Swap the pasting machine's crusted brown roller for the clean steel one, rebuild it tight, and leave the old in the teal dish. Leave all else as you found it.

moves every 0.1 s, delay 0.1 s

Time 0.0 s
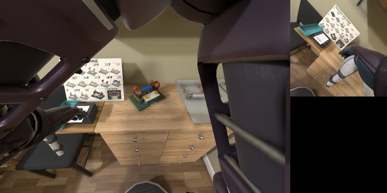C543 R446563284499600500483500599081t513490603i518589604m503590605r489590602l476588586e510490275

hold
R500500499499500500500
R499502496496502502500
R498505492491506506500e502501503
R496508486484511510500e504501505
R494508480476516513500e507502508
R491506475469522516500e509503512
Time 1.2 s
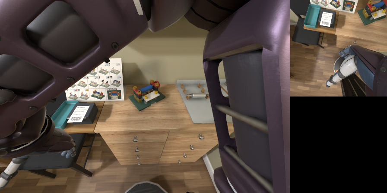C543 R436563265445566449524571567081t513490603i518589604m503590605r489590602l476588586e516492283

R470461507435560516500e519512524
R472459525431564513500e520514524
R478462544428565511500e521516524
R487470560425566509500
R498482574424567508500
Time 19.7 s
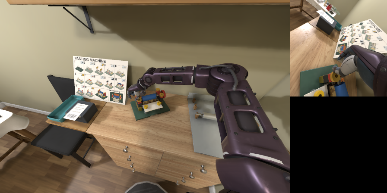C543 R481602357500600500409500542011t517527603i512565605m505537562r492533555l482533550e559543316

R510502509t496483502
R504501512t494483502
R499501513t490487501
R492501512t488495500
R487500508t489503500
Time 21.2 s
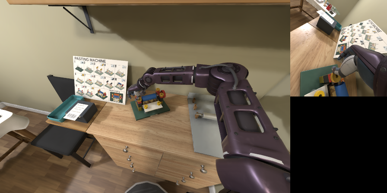C543 R481602356500600500409500542014t517524603i512565605m505537562r492533555l482533550e559542316

R518501501t493488501
Rt495495500
Rt497501500
Rt499504500
hold
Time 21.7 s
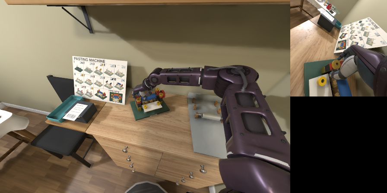C543 R487603356500600500410500543029t513510605i512565605m505537562r492533555l482533550e564543314

hold
hold
hold
hold
R500499498t500503500i500497500
R501499498t500509499i501491499m500500499r500501499l500500499
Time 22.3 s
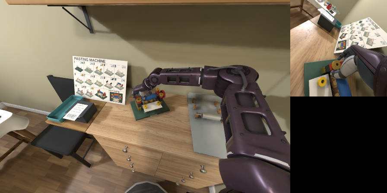C543 R487603356500600500410500543025t513513605i512565605m505537562r492533555l482533550e564543314

Rt500510500i500490500m500500501r499500500l500501500
Rt500511500i500489500m500500501l500500501
Rt500501500i500499500l500500501
Rt501507498i502493498m500500498r500500499l500500499
Rt501514495i502487495m500500497r500500497l501500498
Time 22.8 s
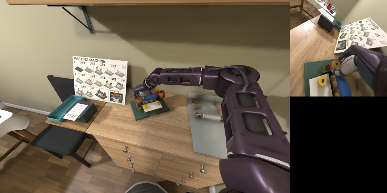C543 R488602356500600500410500543013t513521605i513557605m505537562r491533555l482533550e564543314

R499500499500498500500t501516495i502484495
R499500499500485500500t502518494i502482494m500500497r500500498l501500498
R500499499500470499500t502515496i502486496r500500498l501500498
R500500499500460500500t501508498i501492498m500500497r500500498
R499500499500458500500t501510498i502489498r500500498l500500498e478520509
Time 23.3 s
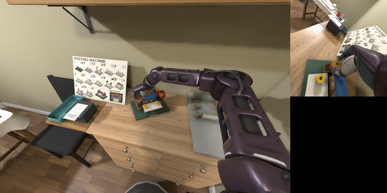C543 R488602356501600500401501517011t513523604i513556605m505537558r491533552l483533547e564548315

R499500499501458500500t501512497i502487497m500500497r500500498l500500498
R499499498501460500500t501514496i502484495r500500498
R499498498500473500500t502516495i502482494m500500498r500501498l500501498
R500496499t503518494i503480493m500501498
Rt503516495i503483494
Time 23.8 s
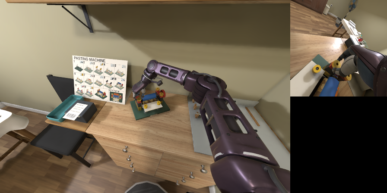C543 R488601356500600500409500459011t512523604i512556605m505537554r492534549l482534544e552555319

Rt502509498i502489497r500501499l500501499
Rt501508498i501490497
Rt501511497i502488496r500501499
Rt501513497i502486496r500501499
Rt501513496
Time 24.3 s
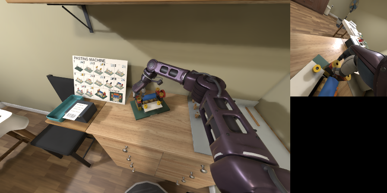C543 R488601356500600500409500459011t513523604i512557605m505538553r492535547l482535543e551554319

Rt502514496i503485496
Rt501510497i502488497
Rt501507499i501490498r500501500
hold
hold
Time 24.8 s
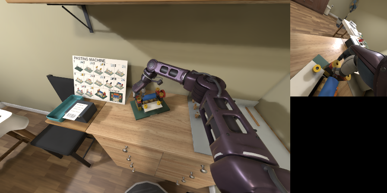C543 R488601356500600500409500459012t512523604i512557605m505538553r492536547l482535543e551554319

Rt502508498
hold
hold
hold
hold
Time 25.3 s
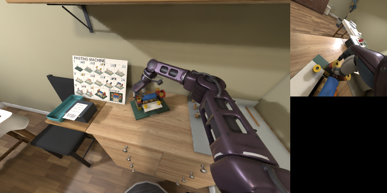C543 R488601356500600500409500459012t513523604i512557605m505538553r492536547l482535543e551554319

hold
Rt500507498
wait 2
R500494498
R501489498
R509486495500505500500t501509498i502489497e516490496
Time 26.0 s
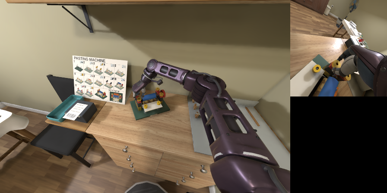C543 R488600356500600500409500459012t513523604i512557605m505538553r492536547l482535543e551554319

R517488490500511500500t501508498i502491498e532490491
R525493486500516501500e544491486
R529497484499519501500t501510497i501491497
R531498483499520501500t501512497i501488497
R530499483498520500500t502514496i502487496
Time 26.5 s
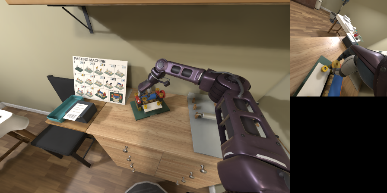C543 R497597352500600500403500478012t512522604i513556605m505538553r492536547l482535543e567551314

R530499484499519501500t502516495i502485495
R531499484499519501500t502518495i502483494
R531499484499519500500t502520494i502481493
R531499483498520500500i503481493
R531500483498520500500
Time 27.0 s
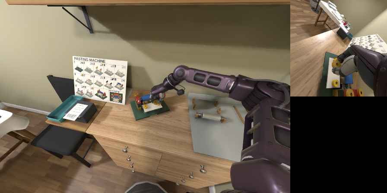C543 R513597344498600499401498512011t512523604i512555605m505538553r492536547l482535543e586549301

R530500484499519501500e528499468
R527504486499519500500e524500470
R521510488499517500500e518502475
R515522491499511500500
R509533495
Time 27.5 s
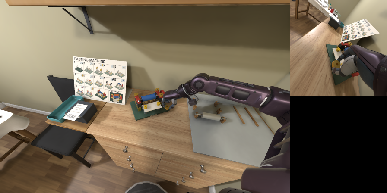C543 R527599337497600498410498544011t512523604i512555605m505538553r492536547l482535543e599550287

R504543498t502513496i503487496
R501547499t501508498i501492498
R499543499t501509498
R499535499t501512497i501489497
R500525499t502514496i502487496
